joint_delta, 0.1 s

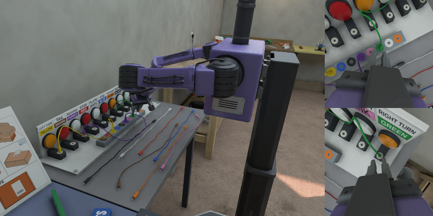R joints 78 58 83 72 -62 -55 -19, 637 -372 90, 37 28 -89, 64 -77 3, 18. L joints 86 13 70 91 -112 -57 75, 540 -84 96, 47 -31 -82, -60 -80 -4, 18. Torso joints 803. Base. Camera -29 1000 634, 33 -86 -40, -93 -37 4

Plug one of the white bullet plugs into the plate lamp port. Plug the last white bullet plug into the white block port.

R556523478575439388590500 L575519511553687386411500 T501
